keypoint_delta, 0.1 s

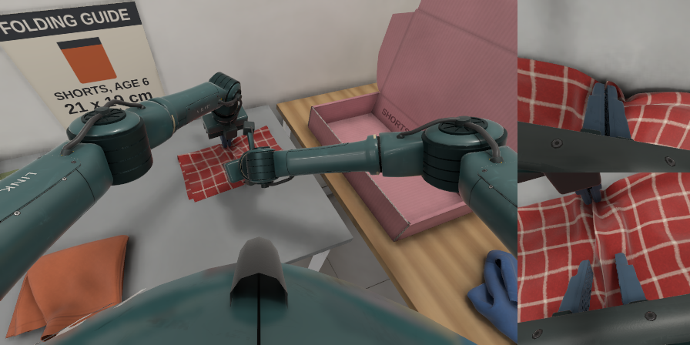R -51 509 454, -28 72 63, 90 -2 43, 28. L -97 514 550, -9 97 21, 90 -1 43, 2. Base. Head 0 50. Camera 1313, 0 76 64, 100 0 0

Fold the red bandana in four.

R500502501 L500500500496500498504500502
